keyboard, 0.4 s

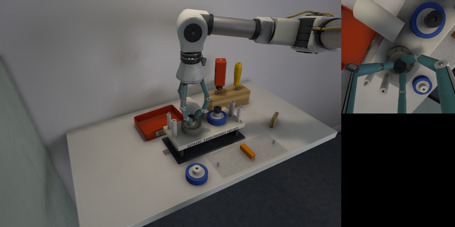R 44 462 622, -1 100 0, 48 1 -88, 22, tips 0 -14 198, 22 0 199, -4 14 197. Base. Camera 586, -3 58 81, 100 4 0

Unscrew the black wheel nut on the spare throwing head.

> x5 thumb 2 0 0 index 0 -2 -1 middle 5 -1 -4 B 0 -1 -0.1
